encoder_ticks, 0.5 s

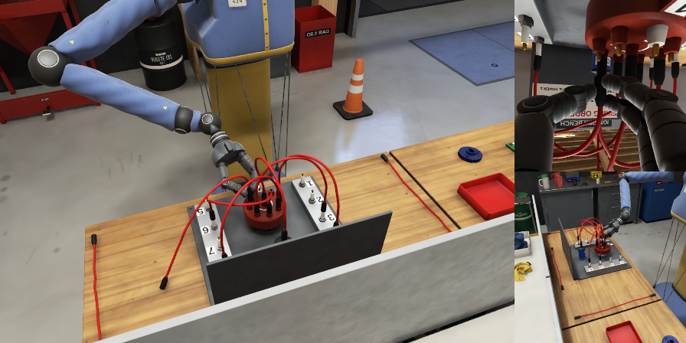R joints 71 60 -114 125 29 -50 -19, 775 -217 173, 89 21 -40, -23 97 1, 5, tips 0 -16 175, 15 11 177, -15 13 178. Torso joints 839. Base. Camera 1593 -407 1003, -72 20 -67, 30 95 -4
2852,2728,755,3466,2373,1479,1828,5,0,-16,175,15,11,177,-15,13,178,839,0,0,2048

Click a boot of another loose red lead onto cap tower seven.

2847,2724,755,3463,2393,1474,1813,0,0,17,156,15,-12,166,-15,-18,161,839,0,0,2048
